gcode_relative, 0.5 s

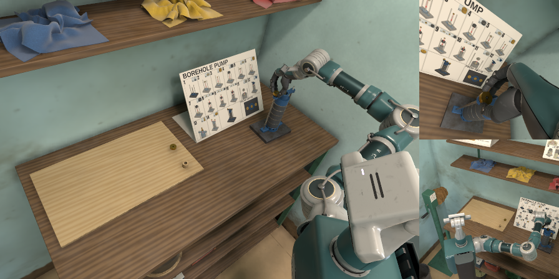R 161 -693 241, 1 0 -100, 53 -85 0, 21, tips 15 29 124, 24 64 125, 6 66 124, -10 41 63, -21 40 57. Base. Camera 340 259 886, 4 -69 -72, -98 -18 12

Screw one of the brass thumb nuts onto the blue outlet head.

G91 G1 X1.5 Y1.2 Z-0.6 A0.4 B0.3 C-55.5 S5.0
M100 (thumb) 0.8 -0.1 -0.4
M100 (index) 0.0 -1.8 -0.6
M100 (middle) 0.0 -1.0 -0.2
M100 (ring) 0.0 0.6 -3.9
M100 (little) -0.2 1.2 -2.3
